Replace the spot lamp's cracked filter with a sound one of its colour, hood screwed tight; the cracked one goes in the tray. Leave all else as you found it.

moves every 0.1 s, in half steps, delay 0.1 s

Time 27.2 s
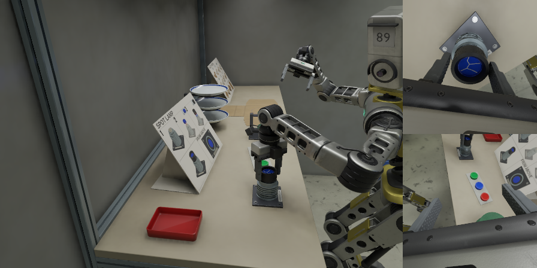C523 R601580568458554427410465525110e664607626 L550631458500600500594499533067e594597405

L500498500501612501500
L500500500500614500500
L500500500500614500500
L500500500500612500500
L500500500501612501500
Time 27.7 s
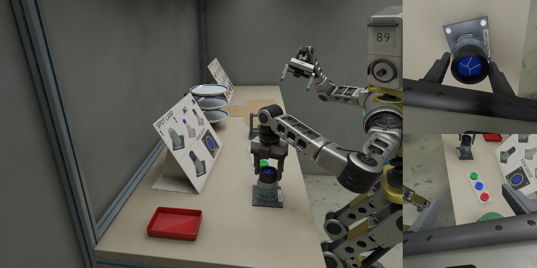C523 R601580568458554427410465525110e664607626 L550631458500600501576500435067e594597405

Re501500501 L500500500501614501500e501494499
L500500500500614500500
L500500500499614501500
L500502500500610500500
L500500500500598500500
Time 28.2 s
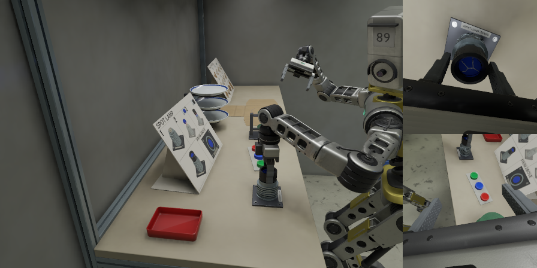C523 R601580568458554427410465525110e664607626 L550631458500600500482500402067e594597405

L500500500500578500500
L500500500500546500500
hold
hold
L500500500500500500460
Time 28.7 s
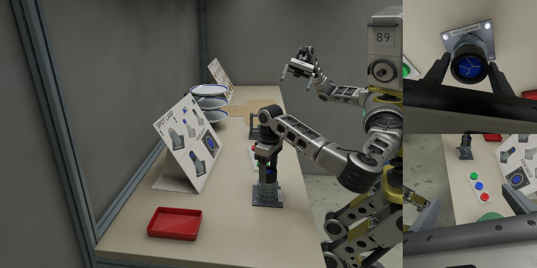C523 R601580568458554427410465525110e664607626 L550631458501600500439501421067e594597405

L500500500500500500460
L500500500500500500460
L500500500500498500490
L500500500500500500490
L500500500500500500490
